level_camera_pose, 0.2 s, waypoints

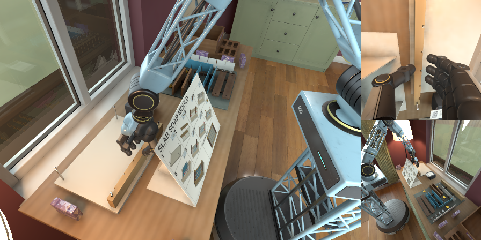R -117 615 443, -14 99 5, -92 -15 37, 25, tips 0 -26 175, 30 22 178, 0 23 178, -30 22 177. Base. Camera 726, 4 72 70, 100 -6 0
R471654361486599505408485537025t500500500i500500500m500500500r500500500 B500500500

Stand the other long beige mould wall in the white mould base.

R471651373486599505408485537027t500500501i500502500m500502500r500502500
